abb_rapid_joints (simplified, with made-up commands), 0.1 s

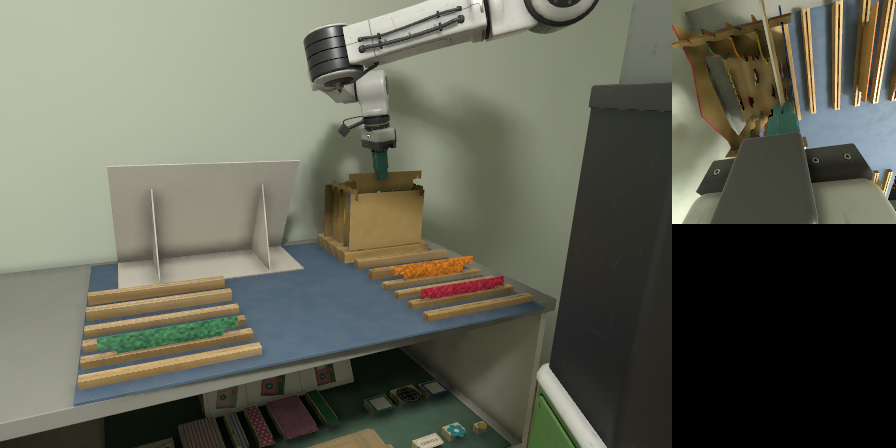R joints -83 75 99 92 -83 -76 55, 740 230 227, 7 -15 -99, -90 -45 0, 1. Torso joints 593. Base. Camera -505 316 427, 96 2 -26, 3 -100 3
MoveAbsJ [-83.3,75.4,98.8,91.6,-83.0,-76.2,54.6], v10, fine, tool0;
g_MoveTo 1.1;
Set_torso [593.2];
Set_base [0.0,0.0,0.0];

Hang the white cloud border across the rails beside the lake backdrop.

MoveAbsJ [-83.3,74.2,99.5,90.8,-82.0,-75.4,55.1], v80, fine, tool0;
g_MoveTo 0.0;
